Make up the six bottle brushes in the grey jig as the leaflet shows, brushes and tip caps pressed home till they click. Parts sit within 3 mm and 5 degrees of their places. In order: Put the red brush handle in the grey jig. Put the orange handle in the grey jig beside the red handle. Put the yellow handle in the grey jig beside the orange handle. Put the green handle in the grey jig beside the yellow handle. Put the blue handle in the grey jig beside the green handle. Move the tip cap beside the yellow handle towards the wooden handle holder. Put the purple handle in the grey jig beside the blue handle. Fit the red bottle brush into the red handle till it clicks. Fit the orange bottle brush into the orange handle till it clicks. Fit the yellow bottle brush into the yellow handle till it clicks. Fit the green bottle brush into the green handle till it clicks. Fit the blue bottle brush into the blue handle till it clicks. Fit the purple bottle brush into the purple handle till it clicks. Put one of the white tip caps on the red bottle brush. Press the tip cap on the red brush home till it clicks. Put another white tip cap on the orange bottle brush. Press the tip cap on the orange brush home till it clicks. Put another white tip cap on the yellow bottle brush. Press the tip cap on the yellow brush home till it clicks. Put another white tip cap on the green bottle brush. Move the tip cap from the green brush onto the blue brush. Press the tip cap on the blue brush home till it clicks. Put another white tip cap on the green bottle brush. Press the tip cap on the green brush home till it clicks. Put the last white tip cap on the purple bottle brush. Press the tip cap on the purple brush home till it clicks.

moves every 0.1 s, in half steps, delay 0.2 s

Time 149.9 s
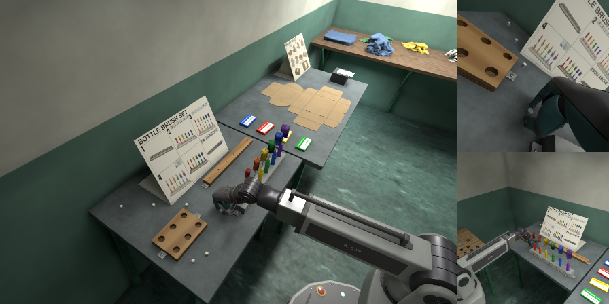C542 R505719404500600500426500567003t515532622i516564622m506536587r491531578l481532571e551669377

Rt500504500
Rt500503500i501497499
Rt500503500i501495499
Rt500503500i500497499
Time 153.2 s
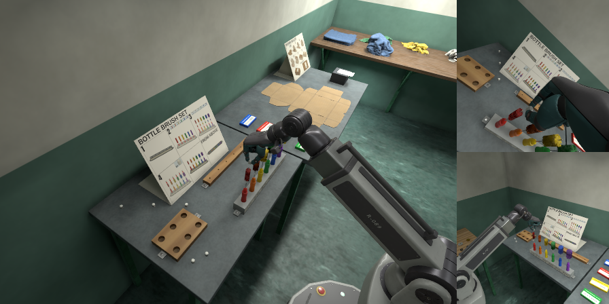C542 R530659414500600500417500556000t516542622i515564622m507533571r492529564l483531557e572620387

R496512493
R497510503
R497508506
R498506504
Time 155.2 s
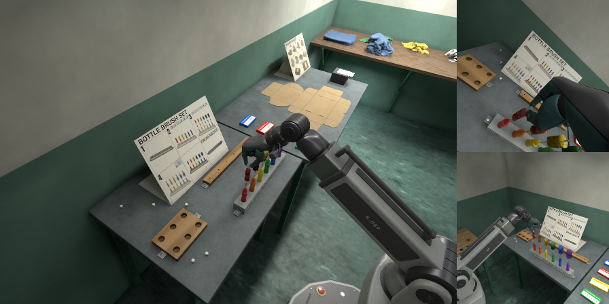C542 R529662412500600500417500556000t515543621i515565623m507533571r492529564l483531557e572623386

R504476507m500501505r500500503l500500505
R503484509
R501498507
R501510504
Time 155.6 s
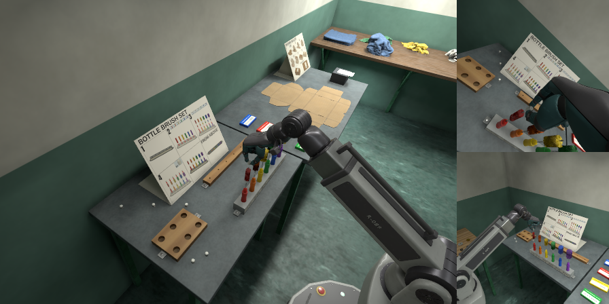C542 R530658413500600500417500556000t515542622i516565622m507533575r492530569l483531561e572619387

R501510504
hold
hold
hold
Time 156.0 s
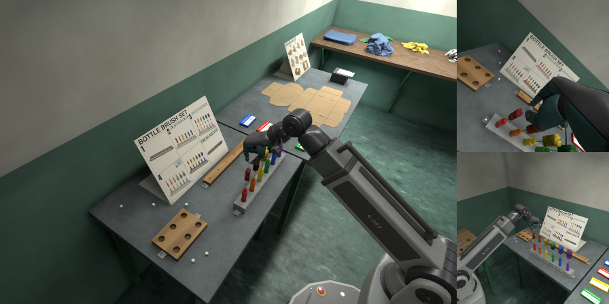C542 R530659414500600500417500556000t515542622i516565622m507534576r492529570l483531562e572620388

R497508491
R496514484
R496512493
R497510503
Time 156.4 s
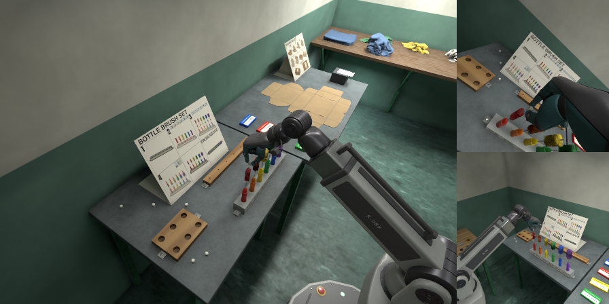C542 R530661412500600500417500556000t515542622i516565622m507534576r492529570l483531562e572622386

R497508506
R497506506
R498504504
hold
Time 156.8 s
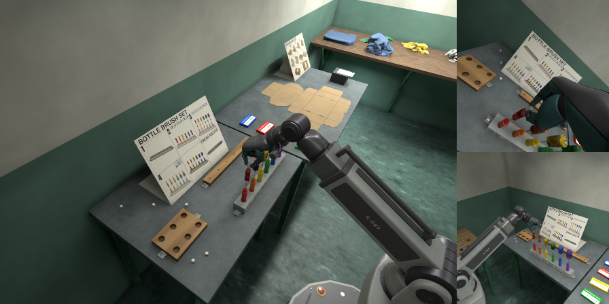C542 R529662412500600500417500556000t516542622i516565622m507534576r492529570l483531562e572623386

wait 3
R501502501
R501504501
R499504501
R499506501
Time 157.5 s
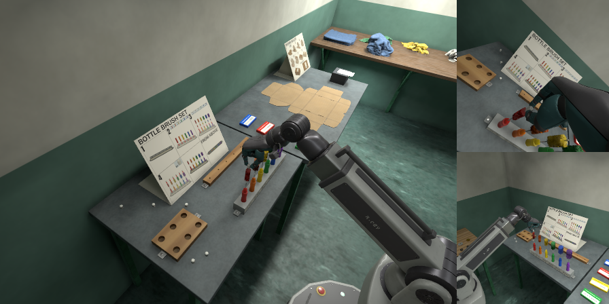C542 R529663412500600500417500556000t516542622i516565622m507534576r492529570l483531562e572624386

R499506501
hold
hold
hold
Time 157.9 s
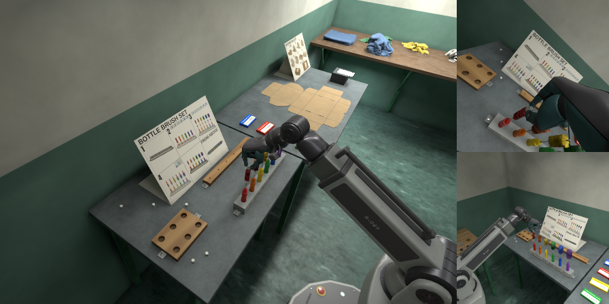C542 R529664412500600500417500556000t516542622i516565622m507534576r492529570l483531562e572624386

Rt500503499i500498500
Rt500501500i500501500m500501500r500501500l501500500
Rt500499500m500500499r500500501l501500500
R500500503t500499500m500499500r500500499l499500500
Rt500498500i500501500m500500501r500500499l499500500
Rm500500501r500500499
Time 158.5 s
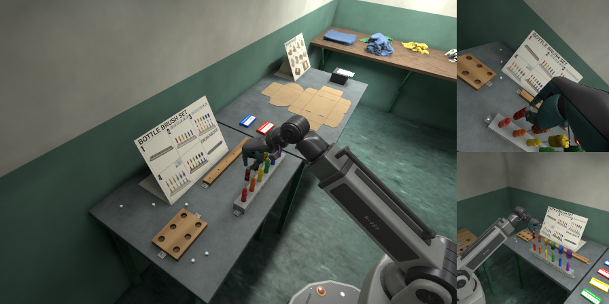C542 R529664412500600500417500556000t516541622i516567623m507534575r492530571l483531562e572624386

Rt500495500i500505500r500500501l501500501
Rt500491500i500506500m500501503r500501503l501500504
Rt500488500l501501502
Rm500500507r499501503l500501502
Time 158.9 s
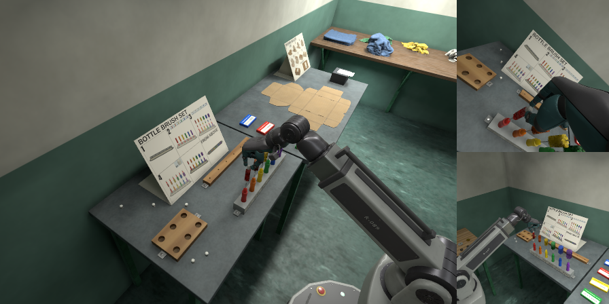C542 R529664412500600500417500556000t515538622i516569623m507534576r492530570l482531562e572624386

Rm500500506r499501503l500501502
Rt500497500i500499500m500501506r499501503
R499492501r500501503l500501502
R499478501i500498500m499501503r500500502l500501502
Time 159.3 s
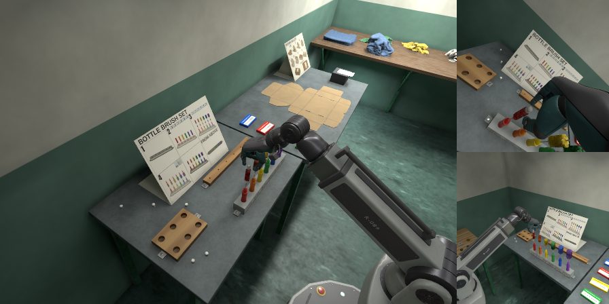C542 R529664412500600500417500556011t515527622i516573623m507534583r491531574l482531565e572624386

R498474504i500497500m499501502l500501502
R495480510r500500501l500500504
R494488511i499498500m500501501r500500501
Rl500500502
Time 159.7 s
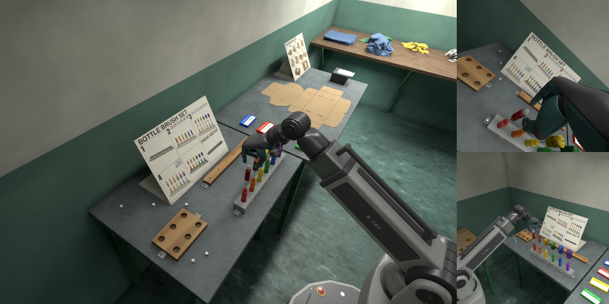C542 R529659413500600500417500556012t515526622i516570623m506536586r491531577l482532568e571620387

hold
R500502503
hold
hold
Rt500506500i501497500
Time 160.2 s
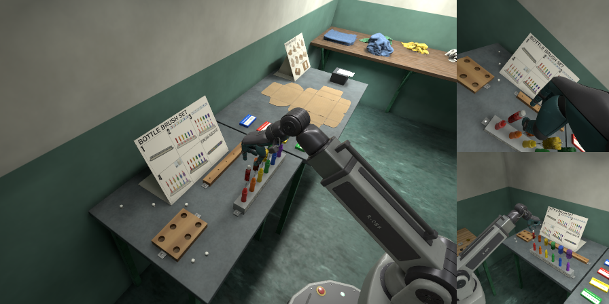C542 R528658414500600500417500556012t515526622i515569623m506536587r491532578l482532570e571620388

Rt500505500i502496500l500500501
Rt500505500i502496500
Rt501506500i502495500
Rt501506500i502495500
Rt500506499i501495499
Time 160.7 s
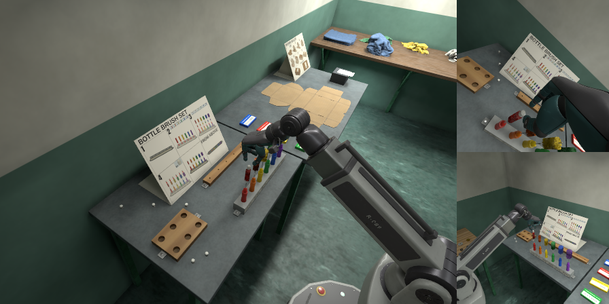C542 R528658414500600500417500556005t515531622i517565623m506536587r491532578l482532570e571620388

Rt500506499i501495499
Rt501506499i501495499
Ri501498500
Ri501498500
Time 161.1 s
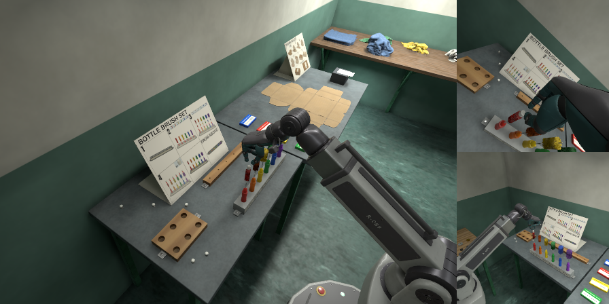C542 R528658414500600500417500556000t516538621i518559622m506536587r491532578l482532570e571620388

Rt500501500i501497499
hold
hold
Ri501498500
R501506501
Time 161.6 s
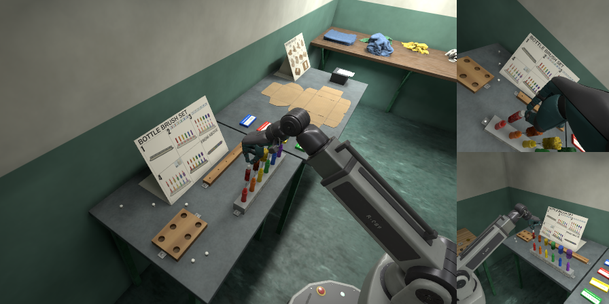C542 R528658414500600500417500556000t517541621i520555621m506537587r491532578l482532570e571620388

R501524501
R500538500i500499500
R500530500i500501500
R500516503t500502500
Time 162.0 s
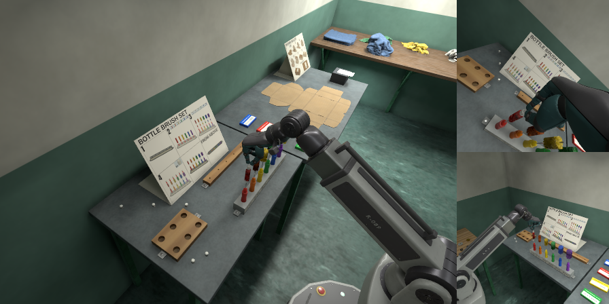C542 R529662414500600500417500556000t517540622i521554621m506537587r491532578l482532570e572624387

R498516504
hold
hold
R499502501t500501500i500501500
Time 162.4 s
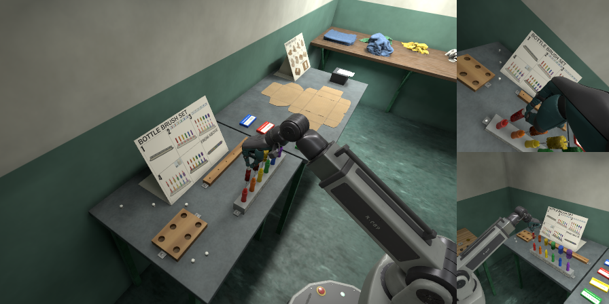C542 R529663413499600500417499556000t516540622i521553621m506537587r491532578l482532570e571624387

R499488501t500499500i500499500
R499474501i500499500
R497468497t499498500i499502501
R488486487t499494500i498507502
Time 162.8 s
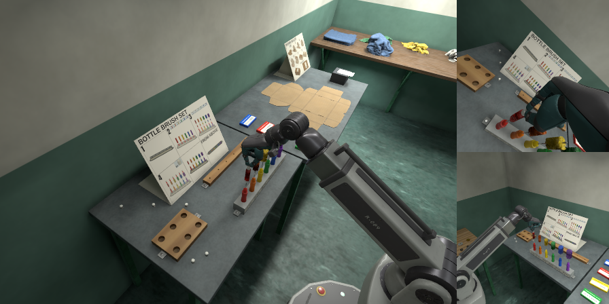C542 R528660413500600500417500556000t516539622i521553621m506537587r491532578l482532570e571621387

R478510477t499491500i497510502
R469538464t499489500i497511502
R463560452i497508501
R462568442t500496500i497505500
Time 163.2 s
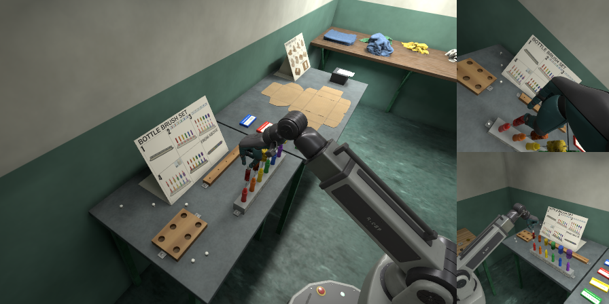C542 R524662408500600500417500556003t515531622i518563623m506537587r491532578l482532570e568622383

R461568438i498502500
R461566438
R460568436t500501500
R461568435
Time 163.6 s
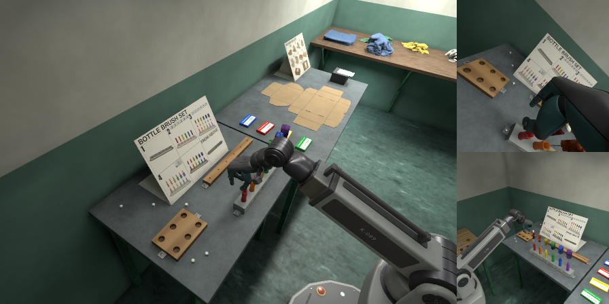C542 R515677394500600500417500556010t515527622i515567623m506537587r491532578l482532570e561635371

R461566435
R462568434
R462566434
R462566437
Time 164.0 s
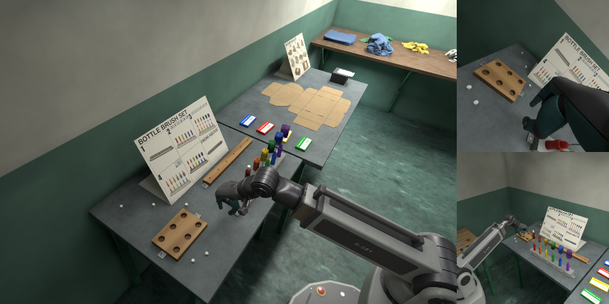C542 R506692379500600500417500556009t515528622i515567623m506537587r491532578l482532570e555648359

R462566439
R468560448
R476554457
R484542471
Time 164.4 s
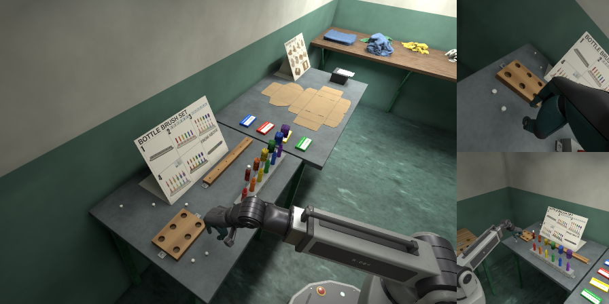C542 R498707365500600500417500556009t515528622i515567623m506537587r491532578l482532570e548659348

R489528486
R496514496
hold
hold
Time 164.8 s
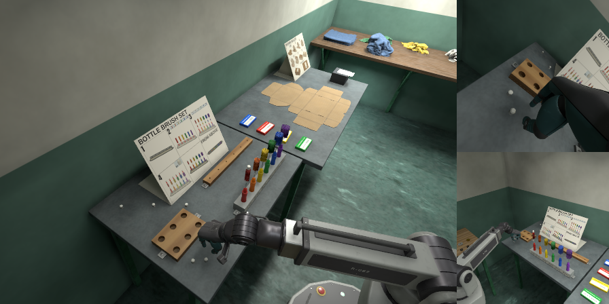C542 R496714361500600500417500556009t515528622i515567623m506537587r491532578l482532570e546665344

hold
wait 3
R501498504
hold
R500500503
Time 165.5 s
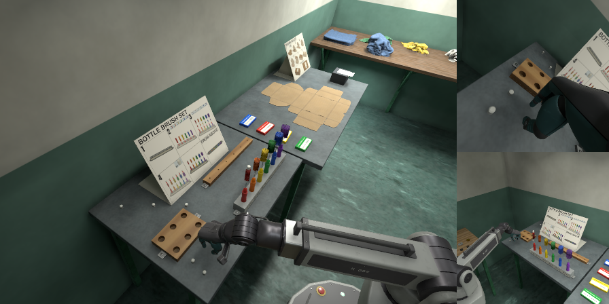C542 R496713361500600500417500556009t515528622i515567623m506537587r491532578l482532570e546664344

hold
R499500499
R498494483
R497490462
R498490442
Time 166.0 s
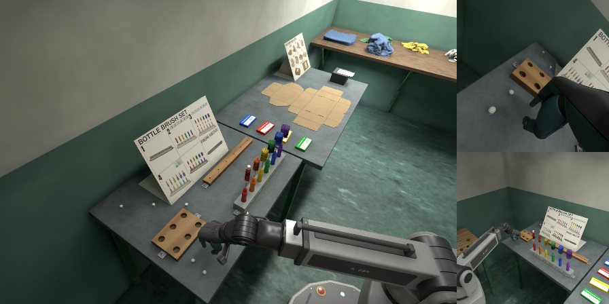C542 R496713359500600500417500556009t515528622i515567623m506537587r491532578l482532570e546664343

R496494435
R497504448
R500514470
R499510490
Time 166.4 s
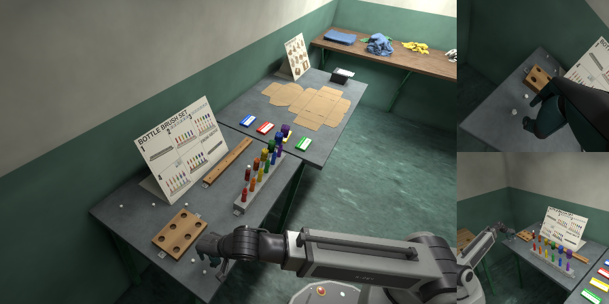C542 R495712346500600500417500556009t515528622i515567623m506537587r491532578l482532570e545663332

hold
hold
hold
R497512497
R496522493
